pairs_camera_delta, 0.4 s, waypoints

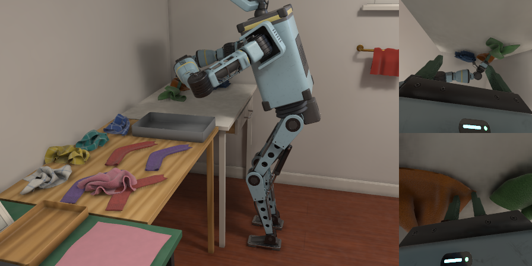R -148 -306 2740, -35 86 37, -12 35 -93, 27. L -33 -306 2244, 23 26 94, -96 -9 26, 101. Base. Camera 1489, -2 -93 -36

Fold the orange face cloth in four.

R: position x=+1 y=+5 z=+2 grip=-6 | L: position x=-1 y=+0 z=+1 | base forward=+0 left=+0 turn_left=+0.0
